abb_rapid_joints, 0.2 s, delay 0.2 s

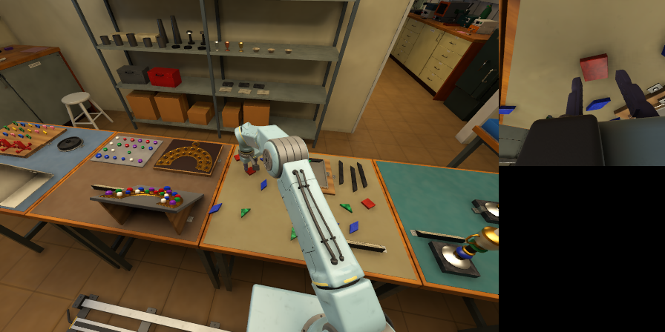R joints -26 64 5 56 -25 70 -37, 660 319 41, 0 -1 -100, 74 -67 0, 46. Torso joints 533. Base. Camera 20 198 703, 70 12 -71, 17 -99 0
MoveAbsJ [-26.1,64.4,4.7,56.4,-24.6,70.2,-36.6], vmax, fine, tool0;
g_MoveTo 45.7;
Set_torso [532.6];
Set_base [0.0,0.0,0.0];

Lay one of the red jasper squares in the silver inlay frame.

MoveAbsJ [-25.9,66.0,4.9,56.5,-24.3,68.2,-36.3], vmax, fine, tool0;
Set_base [0.0,-0.2,0.0];
